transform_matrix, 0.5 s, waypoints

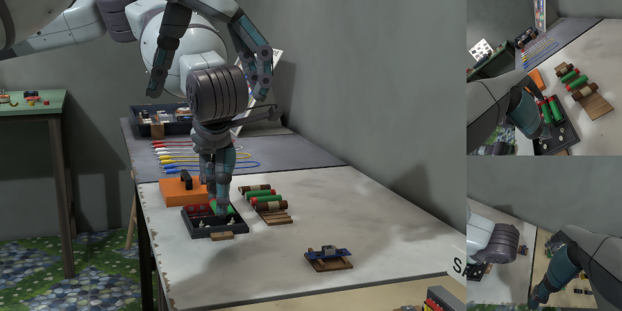R 777 -293 292, 0 0 -100, 100 0 0, 119, tips 21 -14 152, 30 130 154, 6 130 155. L 772 -58 41, 0 -1 -100, 27 -96 1, 42, tips 22 -14 153, 21 -99 155, 8 -55 79. Camera 835 -1022 395, -3 96 -27, 100 3 -1
right matrix: 0.000 1.000 0.001 0.777 1.000 0.000 0.000 -0.293 0.000 0.001 -1.000 0.292; gripper: 0.119; thumb: 0.021 -0.014 0.152; index: 0.030 0.130 0.154; middle: 0.006 0.130 0.155
left matrix: 0.964 0.266 -0.002 0.772 0.266 -0.964 -0.008 -0.058 -0.004 0.008 -1.000 0.041; gripper: 0.042; thumb: 0.022 -0.014 0.153; index: 0.021 -0.099 0.155; middle: 0.008 -0.055 0.079

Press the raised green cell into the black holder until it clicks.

right matrix: 0.000 1.000 0.001 0.776 1.000 0.000 0.000 -0.293 0.000 0.001 -1.000 0.292
left matrix: 0.964 0.267 -0.002 0.781 0.267 -0.964 -0.008 -0.090 -0.004 0.007 -1.000 0.060; gripper: 0.051; thumb: 0.022 -0.010 0.153; index: 0.021 -0.106 0.155; middle: 0.008 -0.055 0.090
